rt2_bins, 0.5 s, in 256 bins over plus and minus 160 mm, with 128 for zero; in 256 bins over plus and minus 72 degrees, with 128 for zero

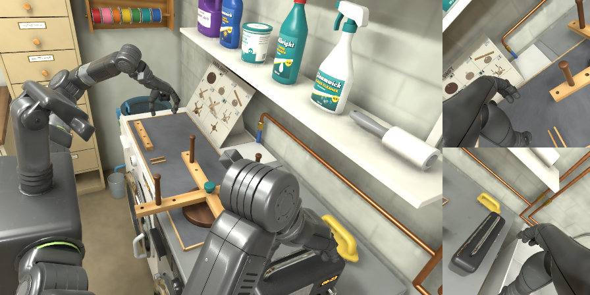R 438 -400 333, 0 0 -100, 100 0 0, 96, tips 15 -12 123, 21 106 124, 4 106 125, -13 107 122, -28 104 102. L 444 329 242, 0 0 -100, -100 1 0, 60, tips 15 -9 125, 24 -84 125, 6 -84 125, -10 -40 66, -21 -39 60. Base. Camera 167 -611 762, 41 72 -57, 89 -44 8

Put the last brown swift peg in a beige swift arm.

0 128 128 128 128 128 128 0 128 128 128 128 128 128 128 128 128 128 128 128 128 128 128 120 146 131 128 128 128 94 128 128 128 128 128 128 128 128 128 128 128 128 128 128 128 128 128 128
